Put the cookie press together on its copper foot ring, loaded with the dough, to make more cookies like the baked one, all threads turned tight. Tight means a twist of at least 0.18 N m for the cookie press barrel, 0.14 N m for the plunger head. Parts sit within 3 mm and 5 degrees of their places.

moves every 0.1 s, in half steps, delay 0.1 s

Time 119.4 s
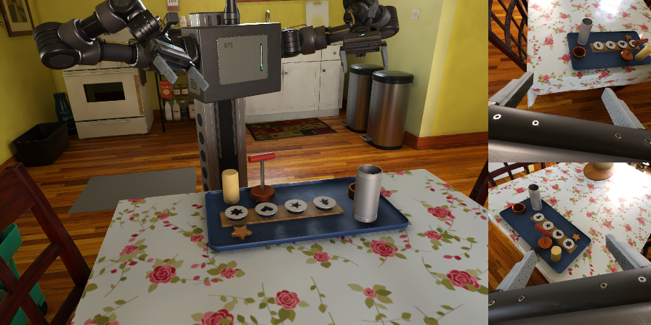C524 R467537453557558442450468419110e370514494 L594542514494565424402508515110e640512606

hold
B501500496
B503500486
B506500472
R497502497 B510500458
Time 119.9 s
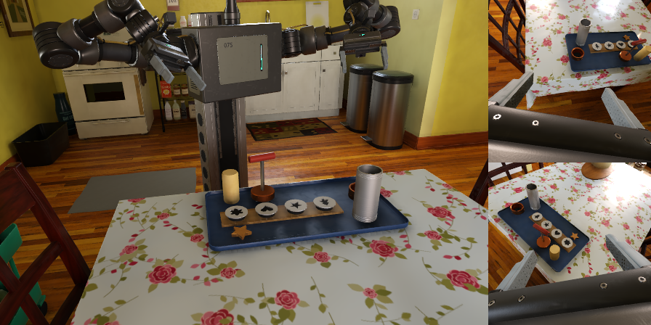C524 R464537453555558440449467421110e368514495 L592542511492565425402508518110e640512604

L497500495 B513499446
R496502499 L497500495 B515499436
L497500497 B516499429
R498498501 B517499425
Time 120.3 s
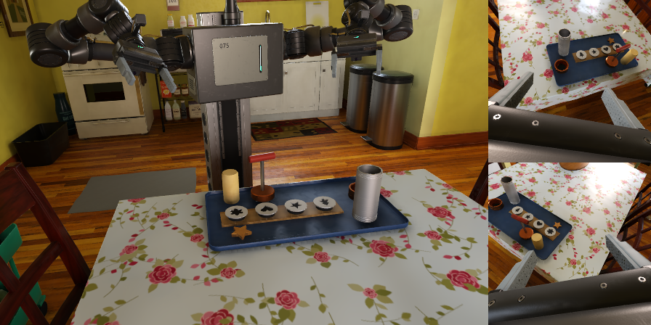C524 R440537453545558432436468430110e355515509 L576542489479565427406508534110e640512576

B518499423
B518499423
B517499425
B515499432
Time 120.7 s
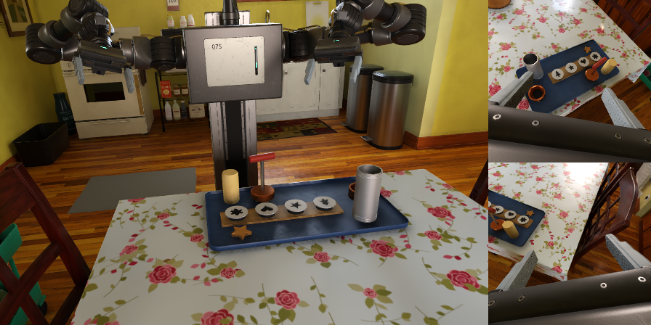C524 R410537460529558424422468446110e339515533 L550542464464565433416508554110e631512535

B514499441
B511499452
B508499463
L504500501 B505500478
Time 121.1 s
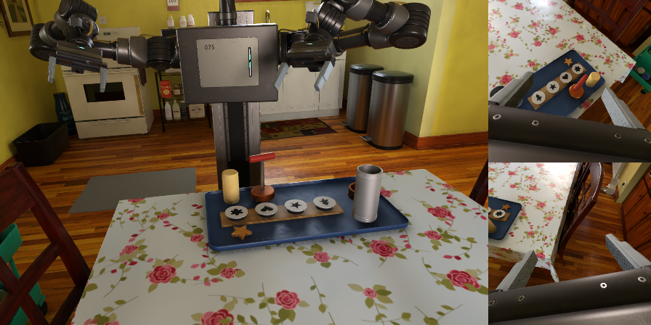C524 R388537469516558420414468460110e330515555 L528542450453565440426508567110e618512505

R504500501 B502500492
L505500503
R504498499
hold
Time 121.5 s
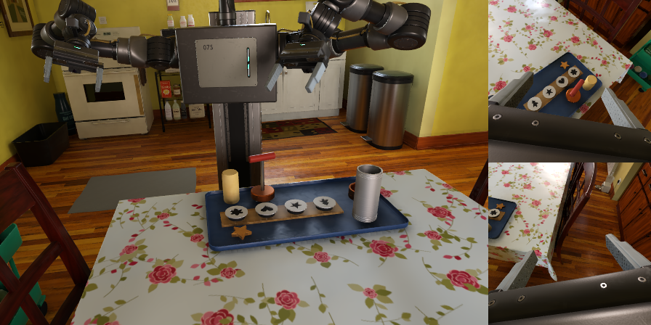C524 R386537471514558420413468462110e329515559 L525542449452565442428508569110e615512498

hold
hold
hold
L502502499500500500460
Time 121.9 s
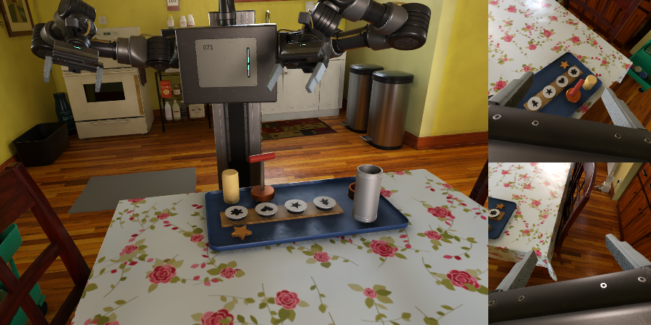C524 R386537471514558420413468462110e329514559 L525542449452565442428508569110e615512499

L502512492505496497460e495490497
L503528480509492496460e487480494
L505546466517486492460e477478484
L510562455523482490472e466486472
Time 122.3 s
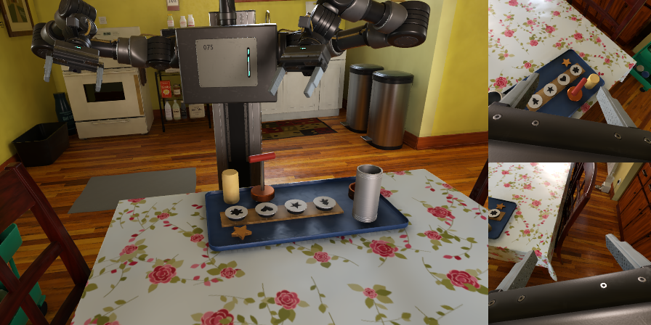C524 R386537471514558420414468462110e329514559 L525546446455569443425507566086e614511498

L512576447528478489500e454484465
L513586445530476487500e448486461
L512594447528476487500
L510594453524480488500
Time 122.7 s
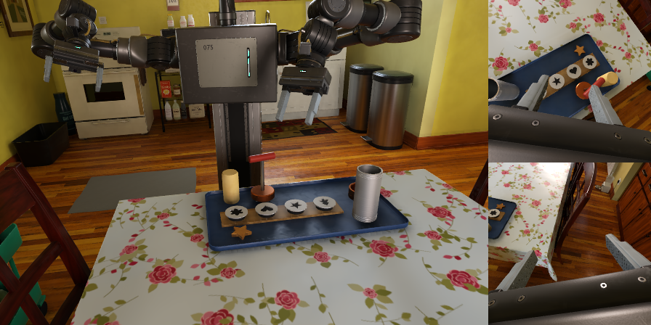C524 R386537471514558420414467462110e329514559 L527561436469582452417501555065e606508492

L508592463519484491500
L508584471514488493500
L505580481509490496500
L503580488507492498500
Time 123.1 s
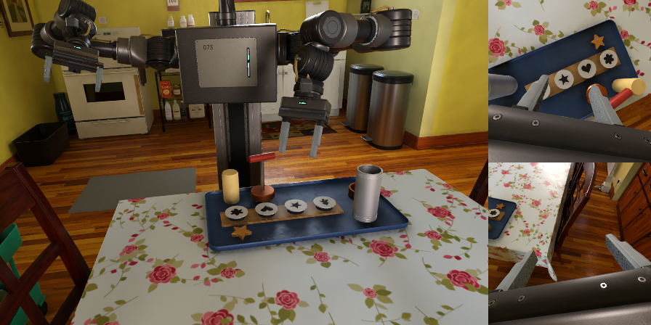C524 R386537471514558420414468462110e329514559 L529579429479589460412500547065e597513485

L502580494505496497500
L501574496
L501558498
L502540501e499518498
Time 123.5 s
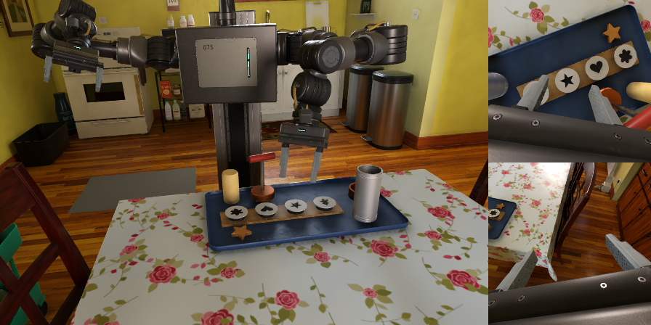C524 R386537471514558420414468462110e329514559 L529594427482591462410500544065e594522482

L502520501
L500506500
hold
hold
L497514495
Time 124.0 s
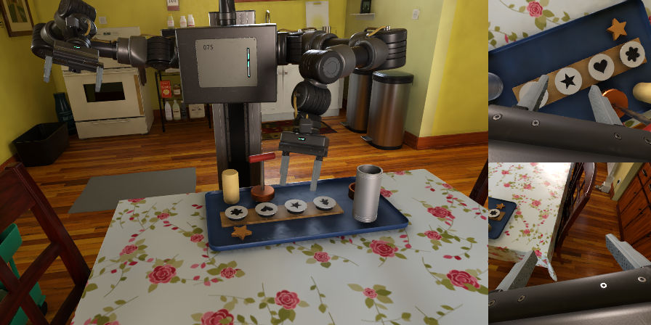C524 R386537471514558420413468462110e329514559 L529598427481591462410500544065e594524482

L494528490
L493544488
L495546488
L497542495
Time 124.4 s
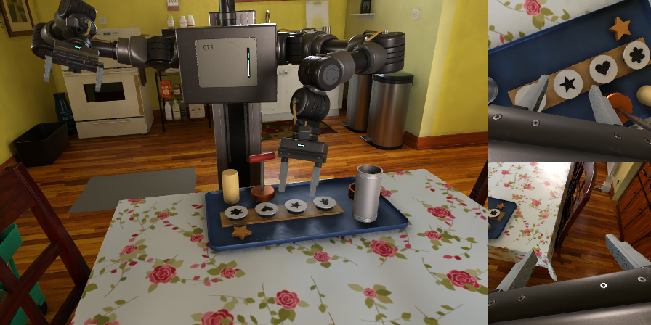C524 R386537471514558420413468462110e329514559 L528602426481591462410500544065e593527481

L499530498
L500516500
L500506500
hold
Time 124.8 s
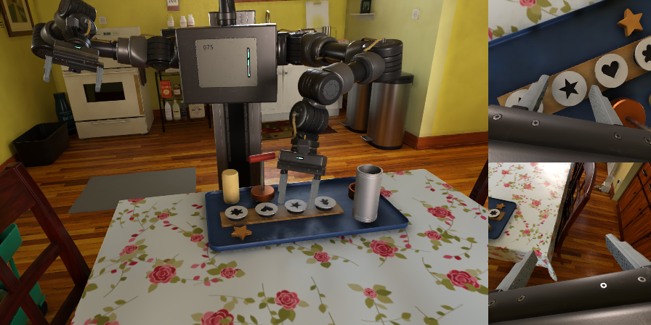C524 R386537471514558420414468462110e329514559 L528609425482591462410500544065e592532481

L499500502500500500481
hold
hold
hold
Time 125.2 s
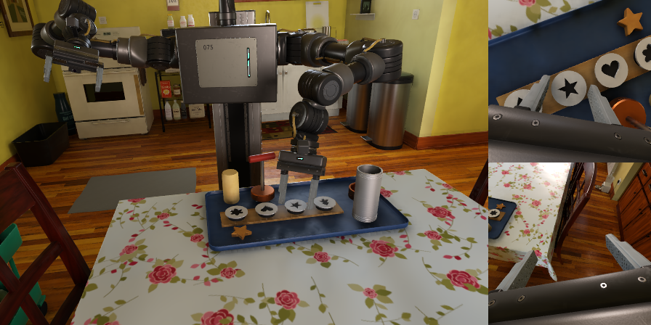C524 R386537471514558420414468462110e329514559 L528609425481591462410500544055e592532481

hold
hold
L500500500500500500492
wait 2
L502484501
L508468502500498500500
L527460509500492500500
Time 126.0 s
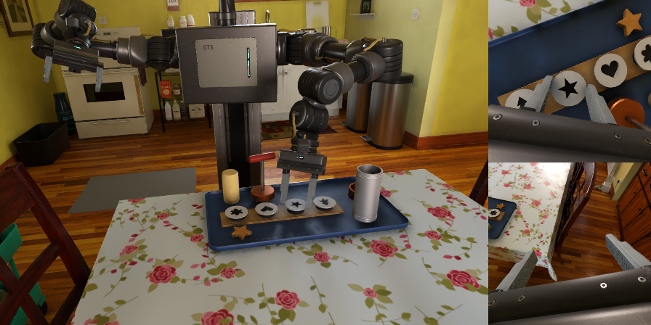C524 R386537471514558420414468462110e329514559 L528607425482591462410500544054e592531481

L551464520500484500500
L577478529500476500500
L593490533500470500500
L602500536502468501500
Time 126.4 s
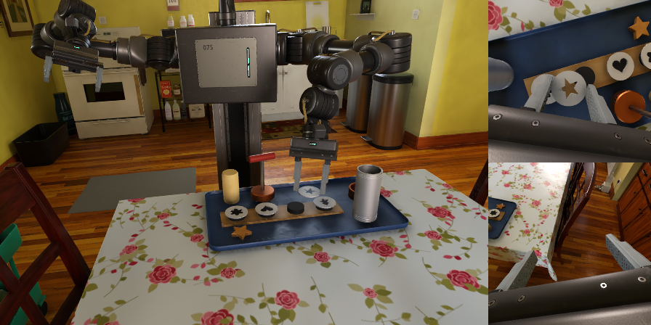C524 R386537471514558420413468462110e329515559 L539601429486590460406500533054e599527484

L602500538502466501500e562492548
L602500538500466500500
L598500537500468500500
L590500534500472500500
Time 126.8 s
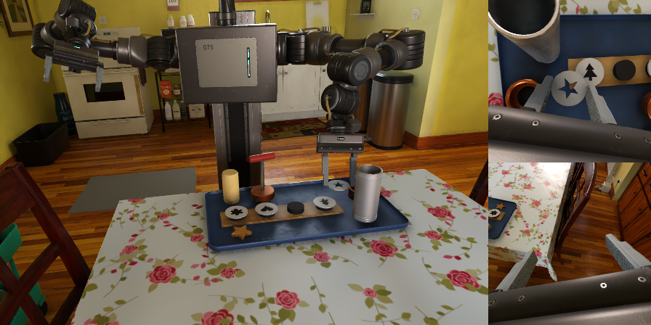C524 R386537471514558420414468462110e329514559 L559602436495590458401500511054e612527494

L577500529501476498500
L556500521501482498500
L538500514500488500500
L517500507500494500500
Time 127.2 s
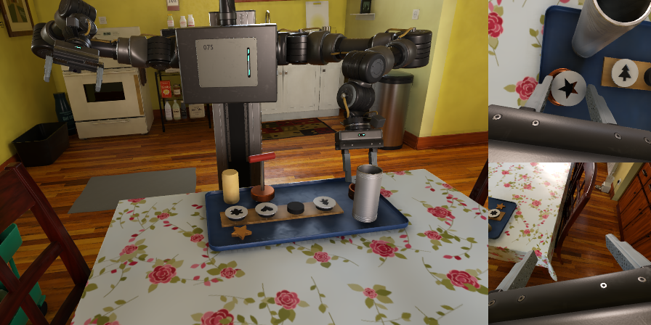C524 R386537471514558420414468462110e329514559 L573602441502591458400500496054e621527502

hold
hold
hold
L500510500
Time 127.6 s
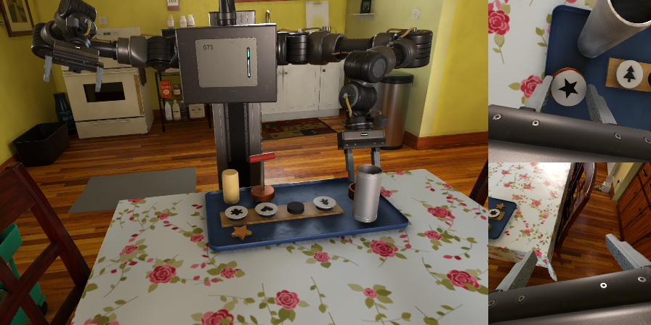C524 R386537471514558420414468462110e329514559 L574602441503591458400500494054e622527503

L500518500
L500522500
L500520500
hold
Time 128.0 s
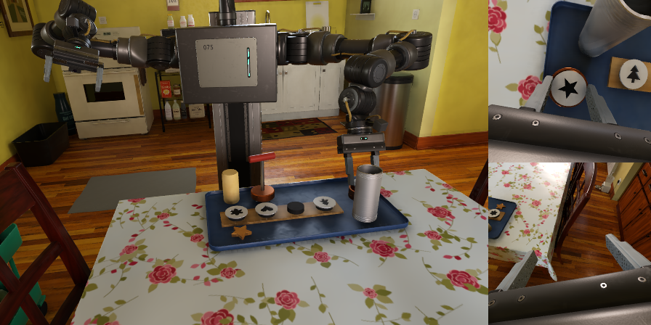C524 R386537471514558420414468462110e329514559 L574605441503591458400500494054e622529503

L500504500500500500510
hold
hold
hold
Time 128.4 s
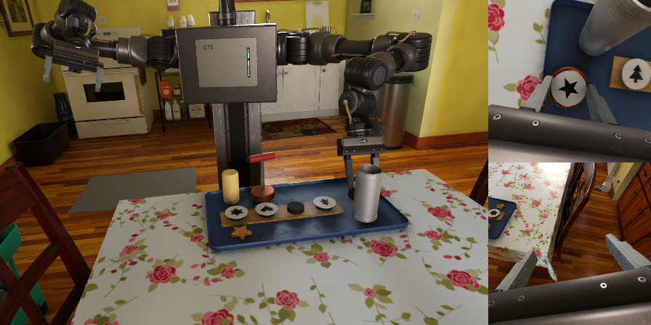C524 R386537471514558420414468462110e329514559 L574606441503591458400500494062e622529503

hold
hold
L500482500500500500490
L500460500
L492430500500498500500e495450497
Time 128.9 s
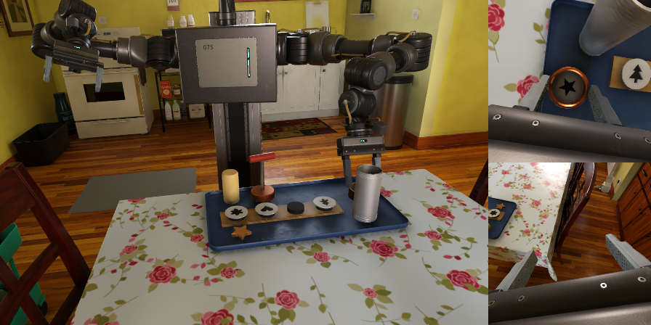C524 R386537471514558420414468462110e329514559 L574605441503591458400500494063e622529503

L479412503500496500500e481420487
L450410501500492500500e458398470
L425424503500488500500e431392455
L402444501500484500500e402394441
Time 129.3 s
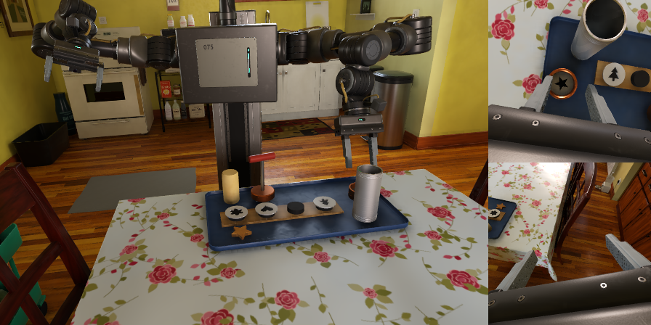C524 R386537471514558420414467462110e329514559 L570590442503590458400500491054e618516501

L392462502501482498500e380394439
L387474503502480499500e367410441
L385476502502480501500e365430449
L385476502500480500500e363440461
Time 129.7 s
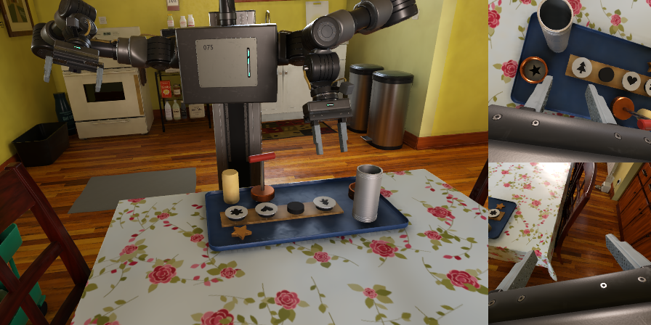C524 R386537471514558420413467462110e329514559 L550581442509590458402500480054e596495490

L385476502500482500500e363450470
L387476503500482500500e367462479
L385478504499480502500e364462490
L385478502500480500500e364468499
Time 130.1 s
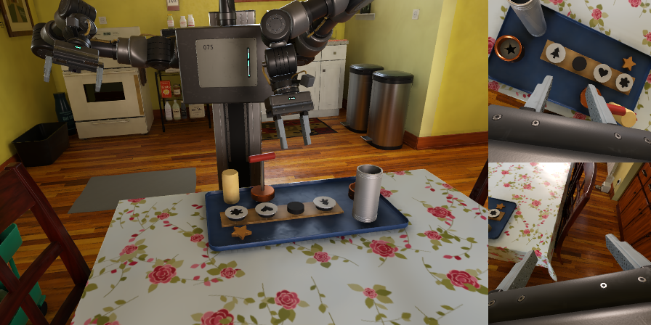C524 R386537471514558420413467462110e329514559 L527576443514590460406500467054e569485484

L384476502500480500500e361468510
L383480504500482500500e365478516
L387488503500482500500e373494518
L400510502500484500500e390518508
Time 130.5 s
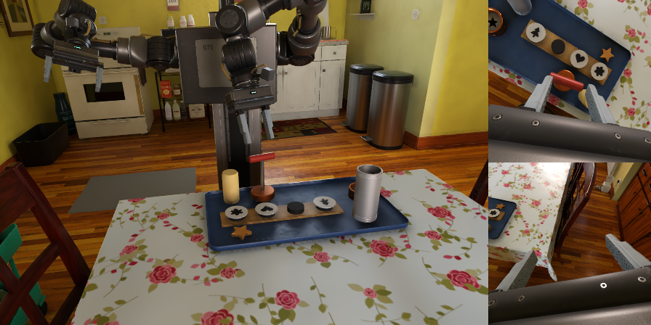C524 R386537471514558420413468462110e329514559 L505572444520590462411500454054e542479486

L418538503499486502500e409540498
L448562501499492502500e439550490
L473574501500496500500
L492566500500498500500
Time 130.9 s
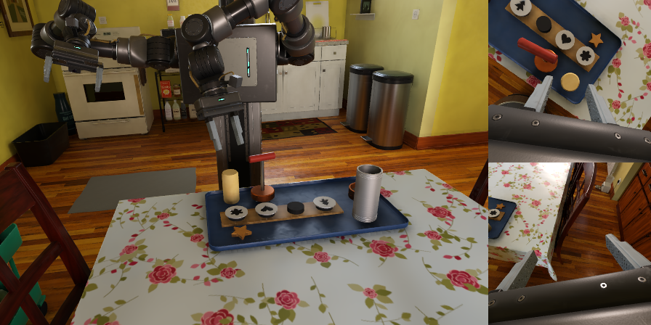C524 R386537471514558420413468462110e329514559 L488578445523591464416500446054e523486486

L498548499
L502524501
L502510501
hold
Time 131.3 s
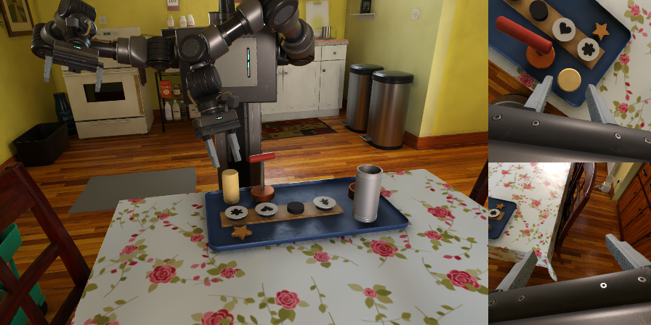C524 R386537471514558420414468462110e329514559 L486588445524591465416500445054e520493484

hold
hold
L506512493
L510524486
L512540485
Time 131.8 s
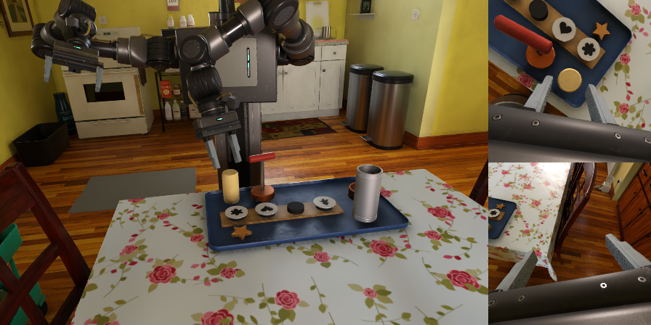C524 R386537471514558420413468462110e329515559 L487589445523591464416500445054e520493483

L510546486500500500497
L506544493
L501532496
L500518500500500500497
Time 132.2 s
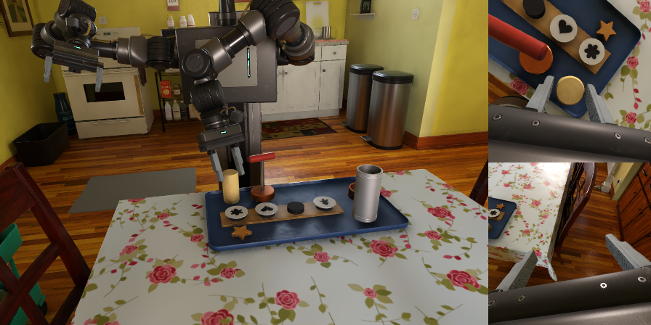C524 R386537471514558420413468462110e329515559 L489597442524591465416500445051e520500481

hold
L500500500499500502497
hold
L499498502500500500497
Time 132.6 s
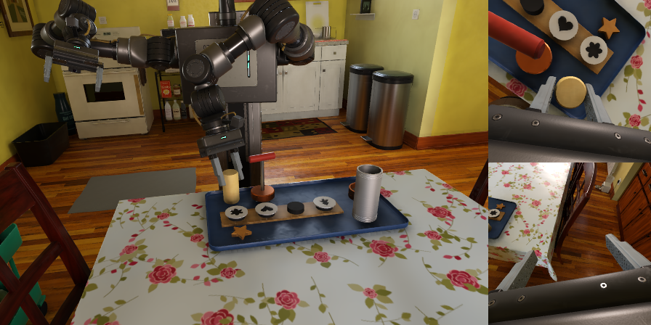C524 R386537471514558420413468462110e329515559 L489600442523591465416500445045e520501480

hold
L500500500500500500497
hold
hold
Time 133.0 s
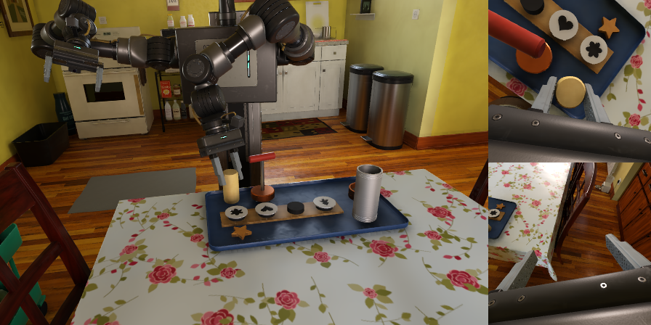C524 R386537471514558420413468462110e329515559 L489599442523591465416500445041e520501480

hold
L500480500500500500497
L500458500500500500496
L500426500500500500508e507444519
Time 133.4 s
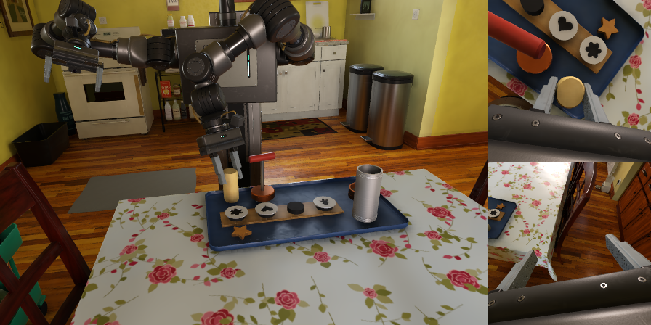C524 R386537471514558420413468462110e329515559 L488598442523591465416500445039e520501480

L501404502
L502386501500500500508
L504382501
L515382500500502500500
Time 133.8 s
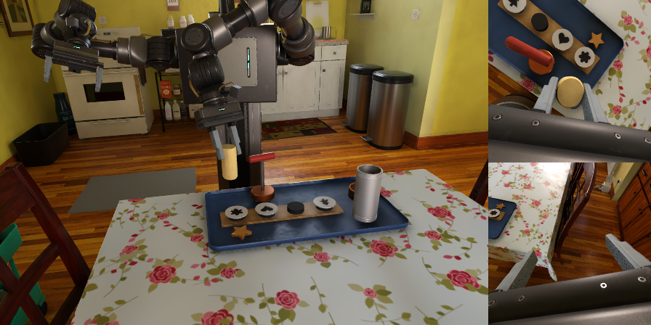C524 R386537471514558420413468462110e329514559 L489579442523591465416500445038e523489485

L531388500e535420540
L562414500500506500500e560428533
L591442502500510500500e589444522
L610480500500512500500e610470507
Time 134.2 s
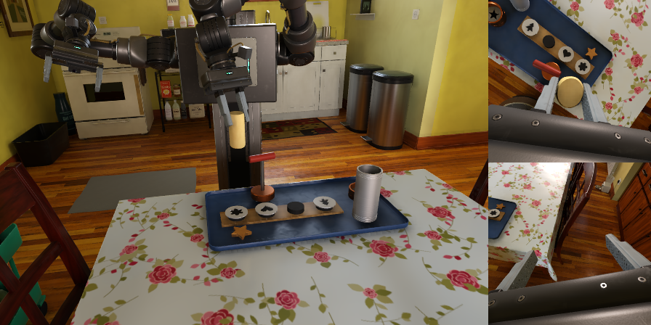C524 R385537471514558420413468462110e329514559 L497559442522591464415500448037e530474492

L618508501500512500500e616488500
L620524501500512500500e616500498
L615528502501512498500
L615530502501510498500
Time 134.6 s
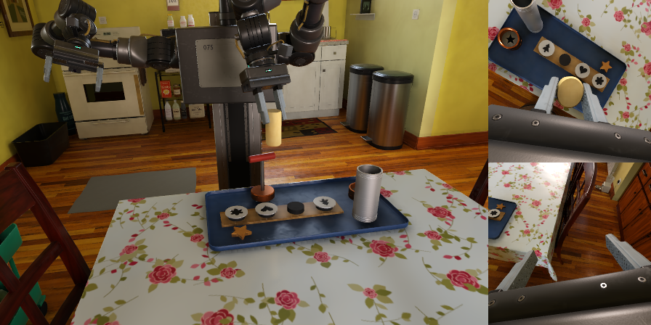C524 R386537471514558420414468462110e329514559 L520560441519591462411500455037e553470492

L615530502500510500500
L615530502500512500500
L615530502500512500500e628546518
L615530502500512500500e629558522
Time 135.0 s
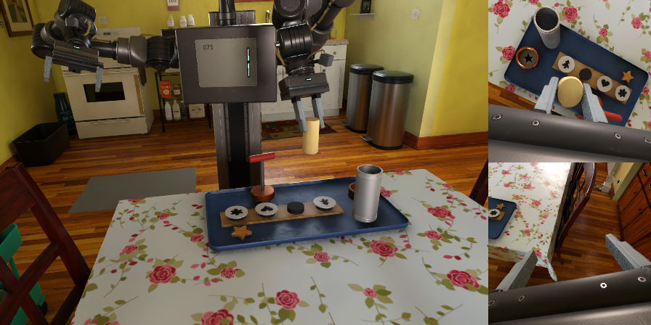C524 R386537471514558420414468462110e329514559 L542566441516591461407500463037e576474493

L615530502500510500500
L610532500500510500500e610558536
L599538502500510500500e600566535
L576544502500508500500
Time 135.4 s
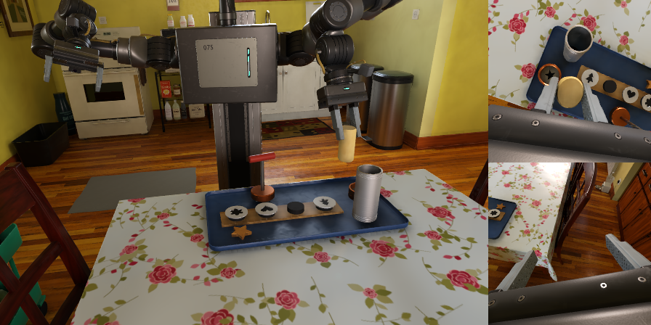C524 R386537471514558420414468462110e329515559 L565573441513591460405500470037e600485498

L551548501
L529552501499502498500e529548501
L515554500499502498500e524550496
L506550502500502500500e513544491
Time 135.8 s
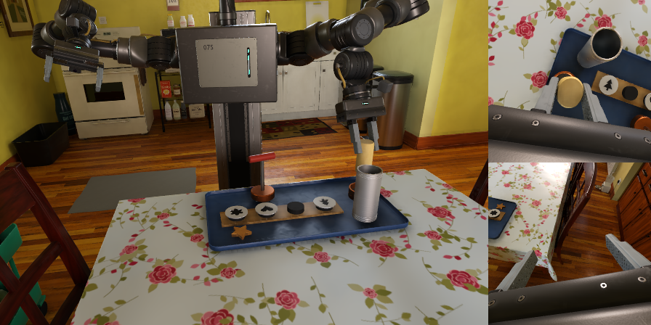C524 R386537471514558420414468462110e329514559 L574583441512590459404500473037e612496501

L502540501
L502522501
L500508500
hold
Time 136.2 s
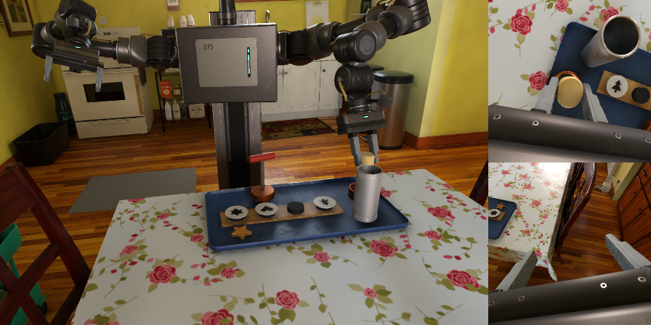C524 R386537471514558420414467462110e329514559 L575590441511591459404500473037e614503500

hold
L499500502
L499508502
L498522499
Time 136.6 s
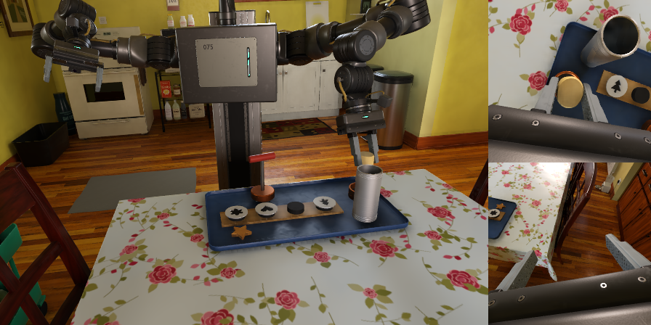C524 R386537471514558420414468462110e329514559 L575590441511591459404500473037e614503500

L498530499e502530492
L500528500e504536493
L502520501
hold
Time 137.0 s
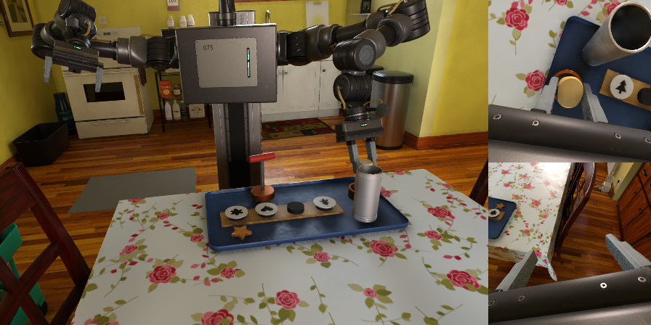C524 R386537471514558420413468462110e329515559 L575596441511591460404500473037e614508499

L500502500500500500518
hold
hold
hold
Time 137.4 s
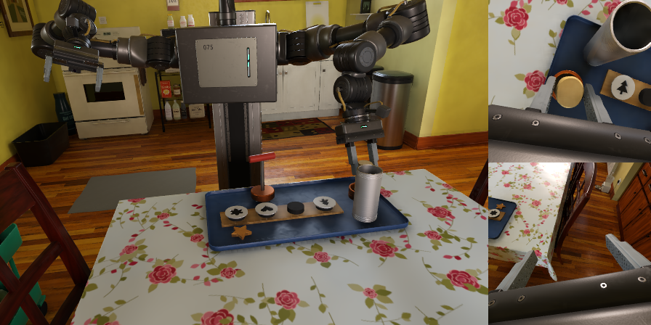C524 R386537471514558420414468462110e329514559 L575596441511591459404500473052e614509498

hold
hold
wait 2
L500484500500500500516
L500464500499498502500
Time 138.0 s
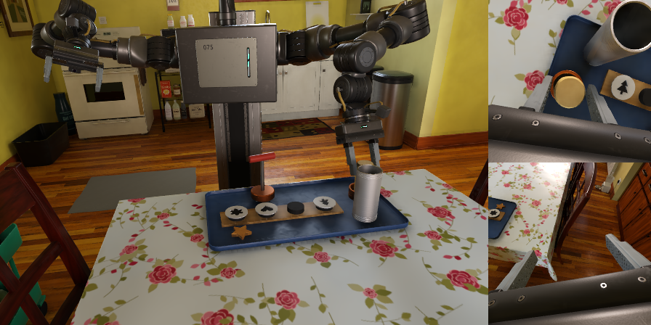C524 R386537471514558420414468462110e329514559 L575596441511591459404500473055e614509498

L499440498501490504500
L498428491501476511500
L493432480505454520500
L493448471507434527500
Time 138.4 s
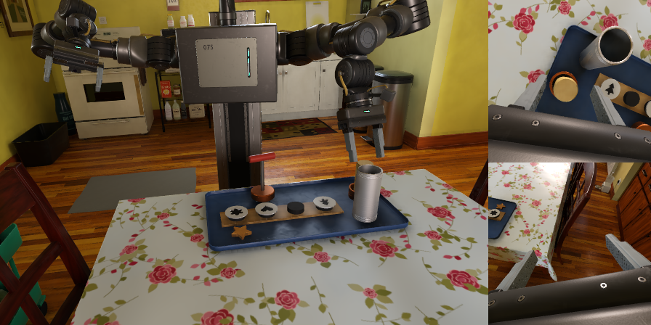C524 R386537471514558420414468462110e329514559 L575584440511591461407495463071e614504500

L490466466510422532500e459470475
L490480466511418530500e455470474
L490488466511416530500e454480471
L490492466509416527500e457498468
